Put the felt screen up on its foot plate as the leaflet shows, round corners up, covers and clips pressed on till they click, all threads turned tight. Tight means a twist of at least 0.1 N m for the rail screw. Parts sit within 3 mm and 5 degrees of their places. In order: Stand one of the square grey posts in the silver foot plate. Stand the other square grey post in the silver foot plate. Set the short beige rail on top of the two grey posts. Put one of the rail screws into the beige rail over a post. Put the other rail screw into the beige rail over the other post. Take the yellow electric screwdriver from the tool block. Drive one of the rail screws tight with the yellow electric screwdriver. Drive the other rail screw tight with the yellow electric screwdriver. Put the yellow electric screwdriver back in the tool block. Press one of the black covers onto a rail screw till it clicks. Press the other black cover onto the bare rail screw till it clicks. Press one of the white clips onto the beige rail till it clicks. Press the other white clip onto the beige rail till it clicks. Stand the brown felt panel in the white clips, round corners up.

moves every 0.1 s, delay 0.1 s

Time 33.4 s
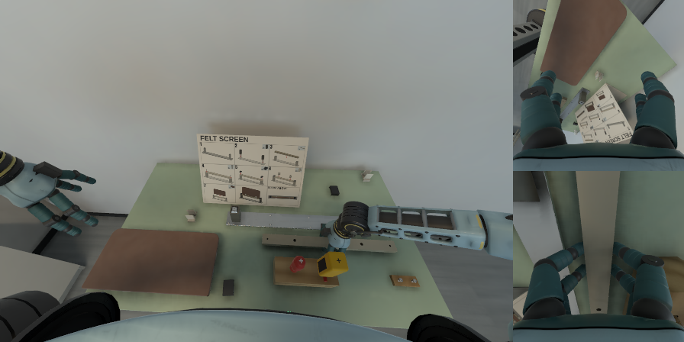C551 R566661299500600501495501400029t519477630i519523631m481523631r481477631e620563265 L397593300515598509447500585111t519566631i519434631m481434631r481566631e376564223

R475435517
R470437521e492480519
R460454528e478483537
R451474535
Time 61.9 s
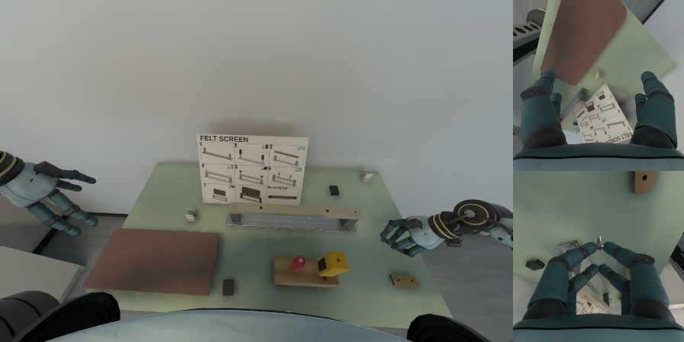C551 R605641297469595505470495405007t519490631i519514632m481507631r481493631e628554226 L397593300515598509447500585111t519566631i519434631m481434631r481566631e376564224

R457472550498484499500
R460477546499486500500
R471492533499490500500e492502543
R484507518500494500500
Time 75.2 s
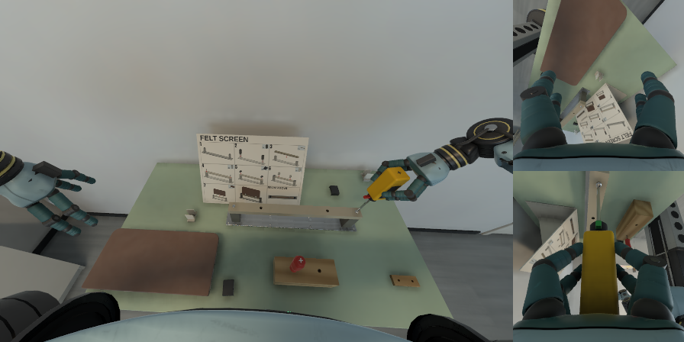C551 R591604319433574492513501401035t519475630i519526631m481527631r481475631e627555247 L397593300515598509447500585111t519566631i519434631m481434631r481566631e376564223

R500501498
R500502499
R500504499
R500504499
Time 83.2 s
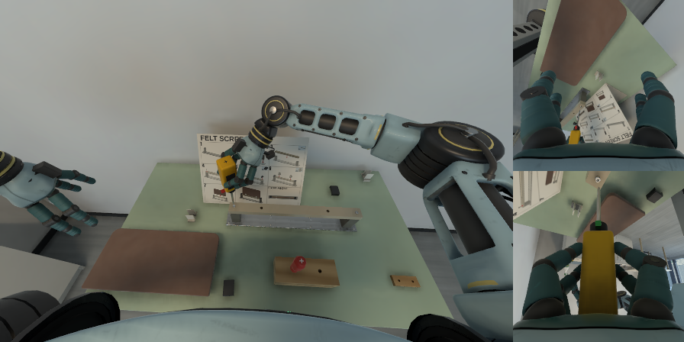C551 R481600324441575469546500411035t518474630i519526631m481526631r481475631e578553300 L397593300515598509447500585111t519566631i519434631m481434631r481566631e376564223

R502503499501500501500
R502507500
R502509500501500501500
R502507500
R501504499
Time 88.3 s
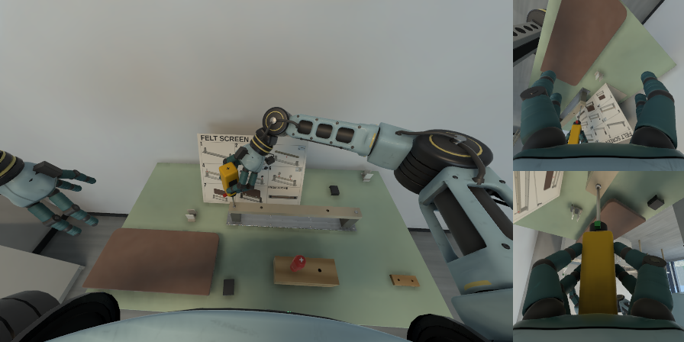C551 R482606325440574469548502412035t518474631i519525630m481527631r481475631e578557300 L397593300515598510447500585111t519566631i519434631m481434631r481566631e376564224

hold
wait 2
R501501500
R501497500500501500500
R501494500500499500500
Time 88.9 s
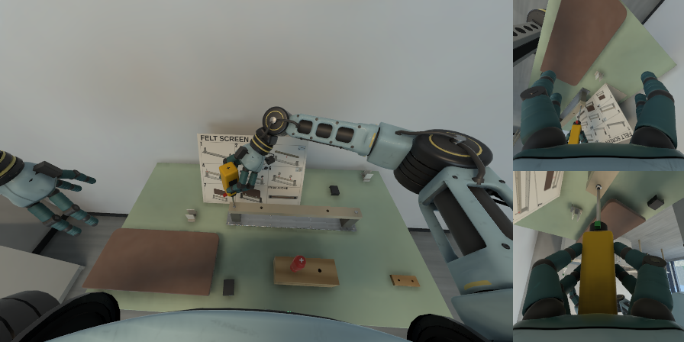C551 R482606325441574469548502412035t518474631i519525631m481527631r481475631e578557300 L397593300515598509447500585111t519566631i519434631m481434631r481566631e376564224

R501491500500498500500
R501485500500498500500
R502478498500498500500t500523491i500463481m500463483r500535483
R510476492500496500500t500524491i500464483m500464484
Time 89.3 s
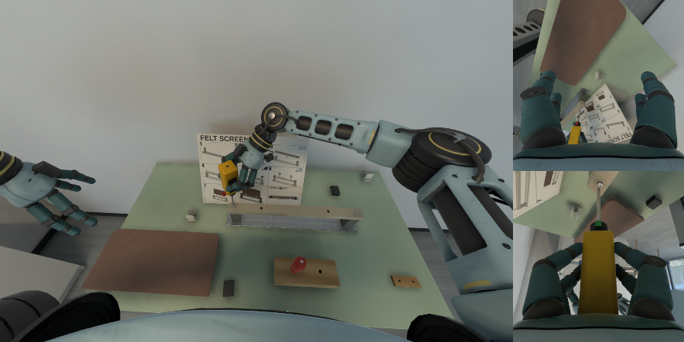C551 R482602324442574467551501414035t518474631i519526631m481527631r481475631e577555299 L397593299515598509447500585111t519566631i519434631m481434631r481566631e377564222

R519480485500493500500
R535485475500487500500
R549491466500481500500
R558496459500478500500
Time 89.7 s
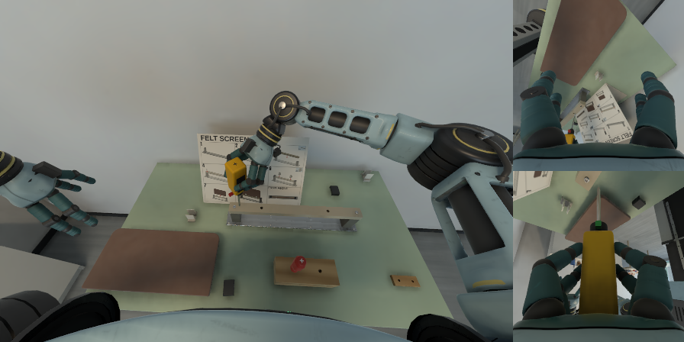C551 R492596317447575459563502422035t518474631i519526631m481527631r481475631e586553297 L397593300515598509447500585111t519566631i519434631m481434631r481566631e377564223

R561497455499476500500
R561498454499475500500e536499480
R560499455499474499500e533498478
R560502456499474499500e531499477
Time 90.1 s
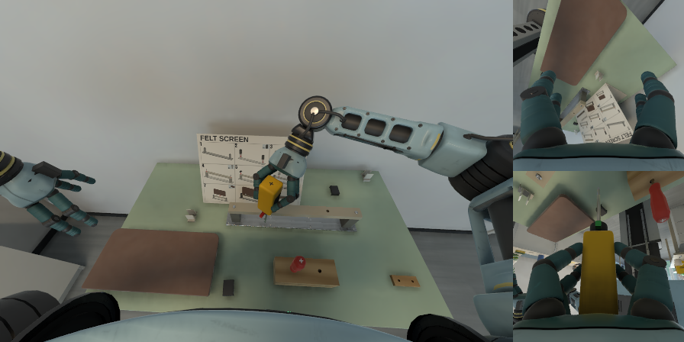C551 R511596303459575448580503440035t518474631i519526631m481527631r481475631e597553292 L397593300515598509447500585111t519566631i519434631m481434631r481566631e376564223

R560505456499474499500e530501475
R559512456499475499500
R558519456499475499500
R555525458499476499500
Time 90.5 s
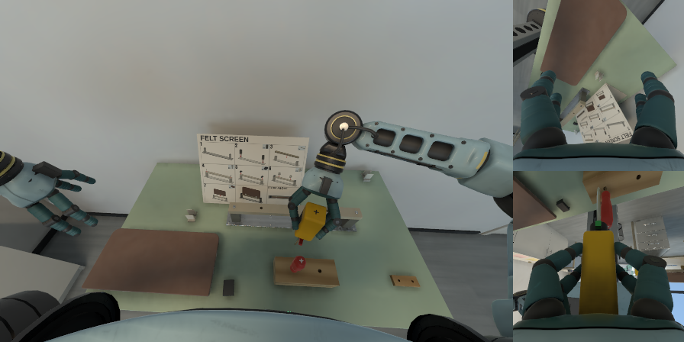C551 R532599287477575438594502467035t518474631i519526631m481527631r481475631e609554282 L397593300515598509447500585111t519566631i519434631m481434631r481566631e376564223

R550528462499478499500
R535528473499484499500
R520526484499490500500
R508518493
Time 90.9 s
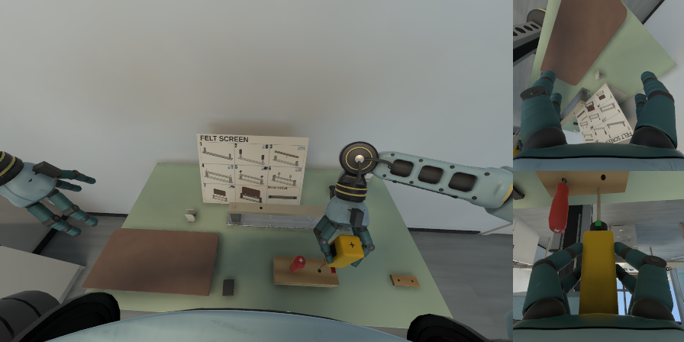C551 R549610275493575434600502491035t518474631i519526631m481527631r481475631e617558272 L397593300515598509447500585111t519566631i519434631m481434631r481566631e376564224

hold
hold
hold
hold
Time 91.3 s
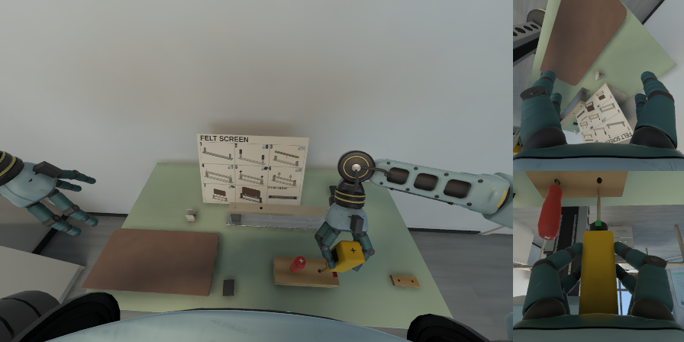C551 R550612275494574433600502493035t518474631i519526631m481527631r481475631e617559271 L397593300515598509447500585111t519566631i519434631m481434631r481566631e376564223

R501499499
R501499499501500499500
R501500500505500498500
R500501500508500498500
R500502500507500498500
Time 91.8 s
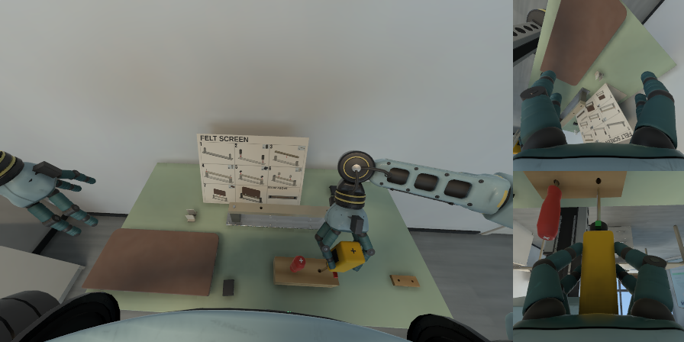C551 R550613275495577436600500493035t518474631i519526631m481527631r481475631e617558271 L397593300515598509447500585111t519566631i519434631m481434631r481566631e376564223

R501503499
R501506499
R501510499
R500515500
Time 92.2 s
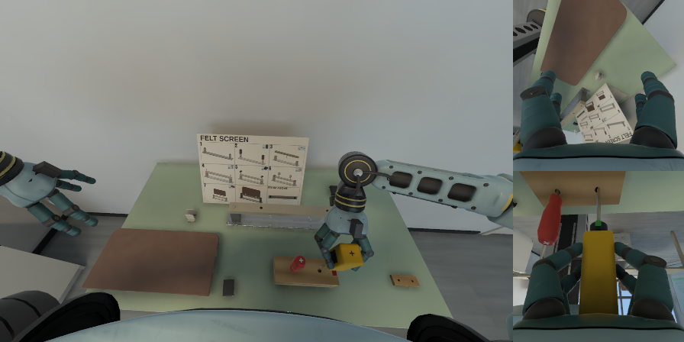C551 R550615275496580439600499493035t518474631i519526631m481527631r481475631e617559271 L397593300515598509447500585111t519566631i519434631m481434631r481566631e376564223

R500520499e498503503
R501528499
R502537500
R503501501499500501500
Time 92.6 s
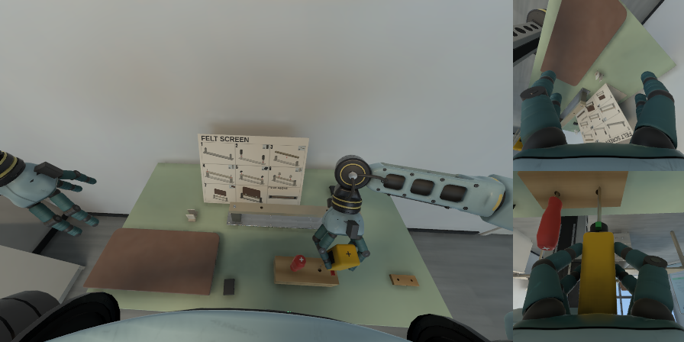C550 R550617276497579439600499493035t518474630i519526630m481526630r481475631e618559273 L397594300515598510447500585111t519566631i519434631m481434631r481566631e377564225

hold
hold
hold
hold
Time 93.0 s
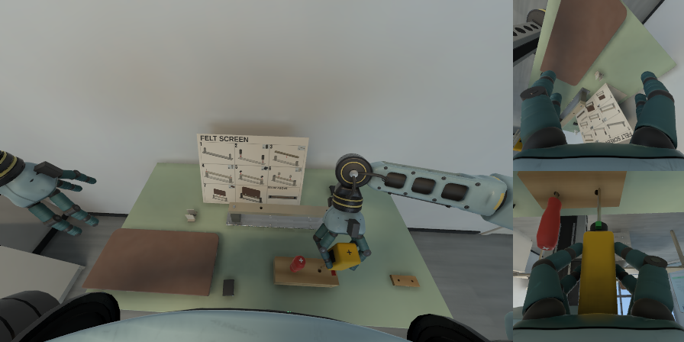C551 R550616275496578438600499493035t518474630i519526630m481526630r481475631e617559272 L397593300515598509447500585111t519566631i519434631m481434631r481566631e376564223

R500501498
R501500499
R501499499
hold
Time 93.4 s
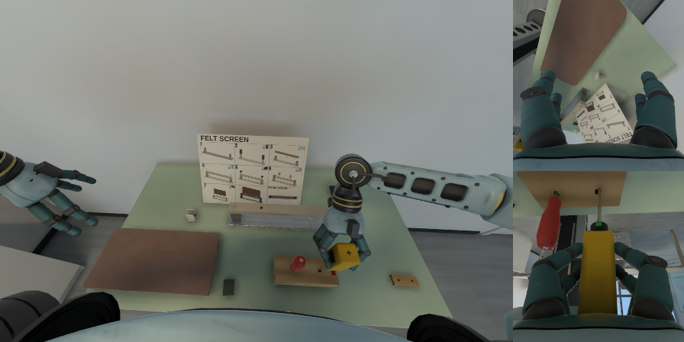C551 R550616275497579438600499493035t518474630i519526630m481526630r481475631e617559272 L397593300515598509447500585111t519566631i519434631m481434631r481566631e376564224

R501494498502500501500
R501488498
R501488498502500501500
hold
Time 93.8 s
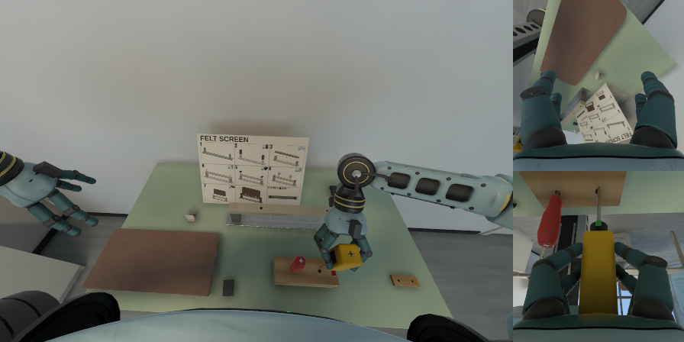C551 R550614275496580439600500493035t518474630i519526630m481527630r481475631e618558271 L397593300515598509447500585111t519566631i519434631m481434631r481566631e376564223

hold
R500499499
hold
hold
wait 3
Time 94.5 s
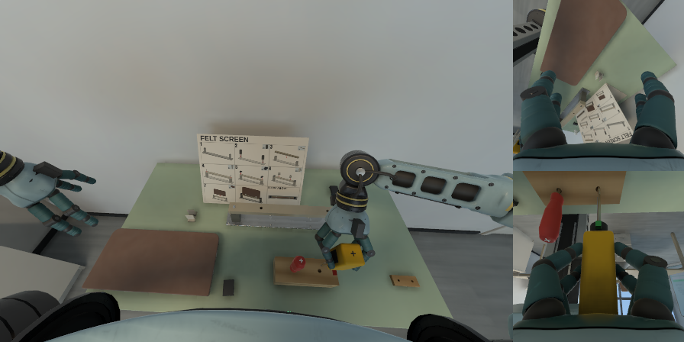C551 R550613275495580440600501493035t518474630i519526630m481527630r481475631e618558270 L397593300515598509447500585111t519566631i519434631m481434631r481566631e376564223

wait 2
R499502500
R499504500499500500500
R499508500
R500510500
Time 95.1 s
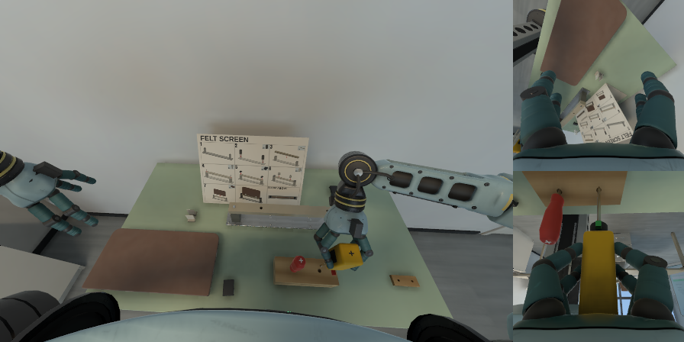C551 R549614275495579439600501493035t518474630i519526630m481527630r481475631e617558271 L397593300515598509447500585111t519566631i519434631m481434631r481566631e376564223

R501515499
R501520499
R501528499
R502537500
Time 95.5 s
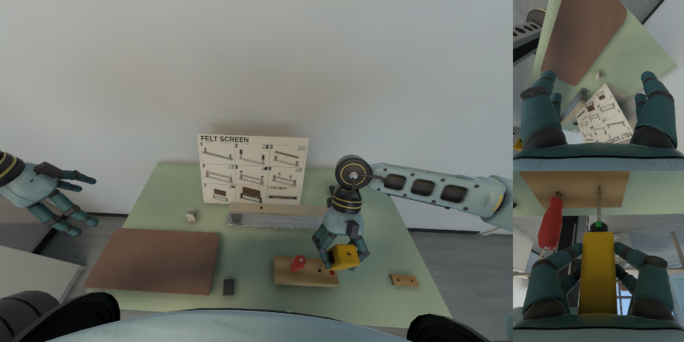C550 R550617276496579439600500494035t518474630i519526630m481526630r481475631e618560273 L397594300515598510447500585111t519566631i519434631m481434631r481566631e377564225

R503501501499500501500
hold
hold
hold
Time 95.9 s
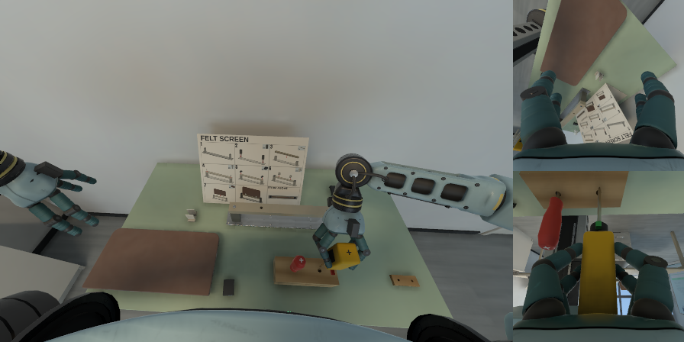C551 R550616276496579438600500494035t518474630i519526630m481526630r481475631e617559272 L397593300515598509447500585111t519566631i519434631m481434631r481566631e376564223

R499502498501500500500
R500501498
R501500499
R501499499
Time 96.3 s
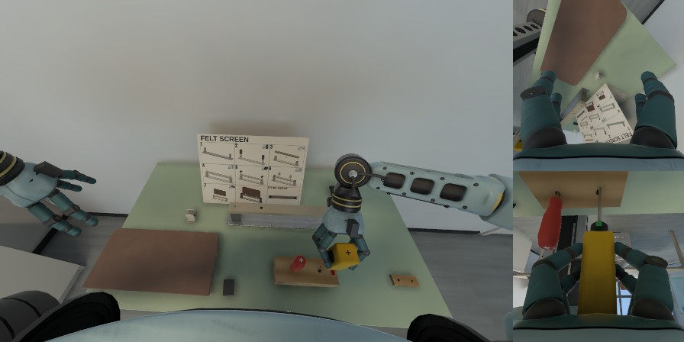C551 R550616276496579439600500494035t518474630i519526630m481526630r481475631e617559272 L397593300515598509447500585111t519566631i519434631m481434631r481566631e376564224

R501499499
R501494498501500501500
R501488498502501501500
R501488498
